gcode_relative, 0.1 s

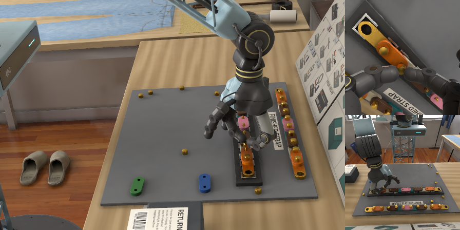R 755 -150 816, -6 5 -100, -71 70 8, 7, tips 0 -18 158, 30 96 176, 0 12 160, -30 95 176. Camera 714 -1305 1512, -10 88 -47, 99 6 -9

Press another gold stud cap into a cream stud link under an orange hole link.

G91 G1 X0.4 Y0.0 Z-1.1 A0.0 B0.0 C0.0 S0.0
